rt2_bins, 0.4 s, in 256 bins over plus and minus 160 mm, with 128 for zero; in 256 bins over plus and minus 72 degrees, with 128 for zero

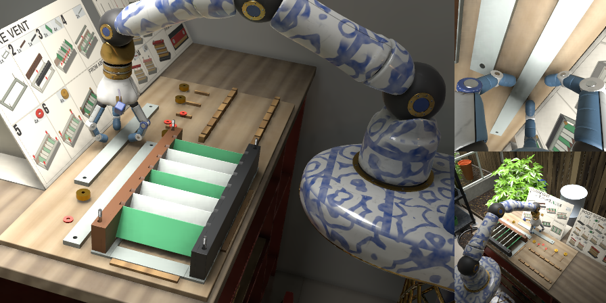R 649 12 25, 0 0 -100, 100 -4 0, 52, tips 0 -34 135, 29 17 135, -29 17 135. Camera 147 1092 707, 19 -84 -51, -96 -28 9

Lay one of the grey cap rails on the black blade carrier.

0 128 128 120 128 128 128 163 128 128 128 128 128 128 128 128 128
